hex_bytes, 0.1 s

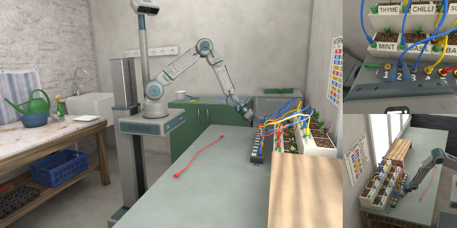R 515 395 1270, 74 65 -18, -24 0 -97, 13. Base. Camera 472, -1 23 97, 100 6 0

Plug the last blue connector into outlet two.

7F680A81D800800800FFF800800800
